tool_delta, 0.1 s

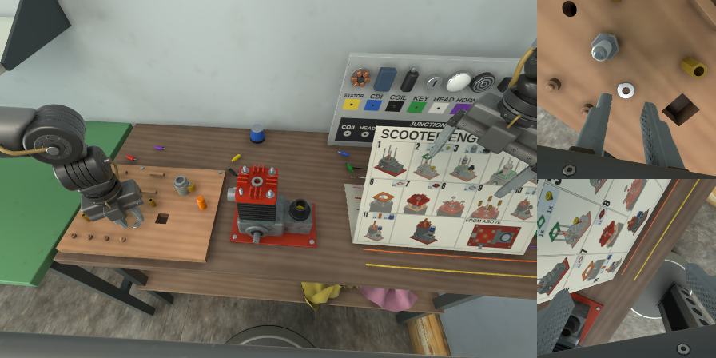R 358 341 287, 0 100 0, 62 0 -79, 110. L -353 571 307, 0 100 0, 90 0 43, 30. Base. Camera 607, 0 79 61, 100 0 0

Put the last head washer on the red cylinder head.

R500500500500500500500 L501500503500500500500
